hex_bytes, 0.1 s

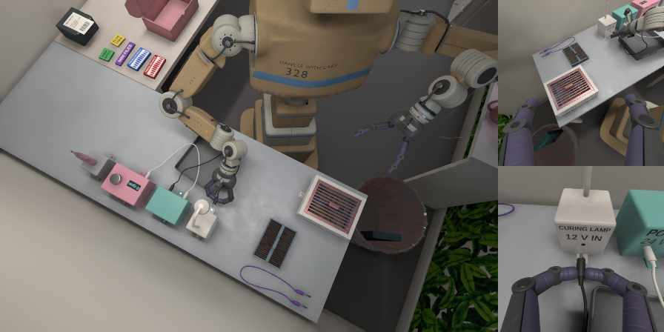R -110 1042 134, -33 66 -67, -90 0 44, 7, tips 0 -12 130, 0 12 130. L 399 778 253, -51 73 -45, -58 9 81, 126, tips 0 75 146, 0 -74 147. Base. Camera 1087, 2 97 26, 100 -2 0

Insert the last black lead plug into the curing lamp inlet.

80180C8357F780380DFFF800800800800800800800800800800800800000800800800800800800800800800
